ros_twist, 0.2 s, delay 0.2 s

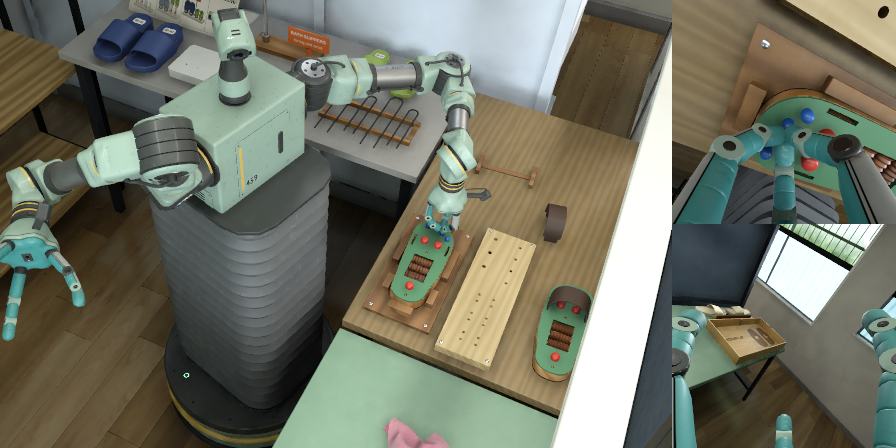R 209 -621 1341, 77 -63 -7, -64 -77 0, 142, tips 0 -82 147, 71 41 147, -71 41 147. L 411 311 893, -1 0 -100, 95 -33 -1, 0, tips 0 8 146, 7 -3 146, -7 -3 146. Base. Camera 965 -828 2268, -41 52 -75, 76 65 4

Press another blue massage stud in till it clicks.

right_twist: {linear: {x: -0.003, y: -0.001, z: 0.000}, angular: {x: 0.00, y: 0.00, z: 0.00}}
right_gripper: {position: 0.142}
right_thumb: {thumb_x: 0.000, thumb_y: 0.000, thumb_z: 0.000}
right_index: {index_x: 0.000, index_y: 0.000, index_z: 0.000}
right_middle: {middle_x: 0.000, middle_y: 0.000, middle_z: 0.000}
left_twist: {linear: {x: -0.004, y: -0.001, z: -0.054}, angular: {x: 0.00, y: 0.00, z: 0.00}}
left_gripper: {position: 0.000}
left_thumb: {thumb_x: 0.000, thumb_y: 0.000, thumb_z: 0.000}
left_index: {index_x: 0.000, index_y: 0.000, index_z: 0.000}
left_middle: {middle_x: 0.000, middle_y: 0.000, middle_z: 0.000}
cmd_vel: {linear: {x: 0.000, y: 0.000}, angular: {z: 0.00}}
